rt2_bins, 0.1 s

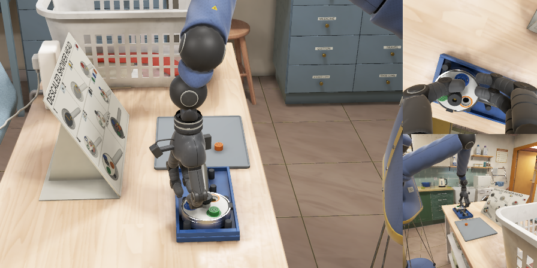R 593 139 57, 1 1 -100, 56 -83 0, 18, tips 0 -20 155, 15 20 160, -15 20 161. Base. Camera 291 1280 881, 20 -85 -49, -97 -23 0

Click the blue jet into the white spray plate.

0 128 128 125 128 128 128 222 128 128 129 128 128 128 128 128 128 128 128 128
